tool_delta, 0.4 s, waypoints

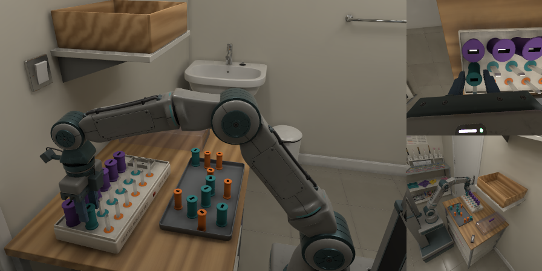R -280 534 608, 0 100 0, 21 0 98, 39. Base. Camera 1450, 0 46 89, 100 -1 0

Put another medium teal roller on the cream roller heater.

R485509441500500500500
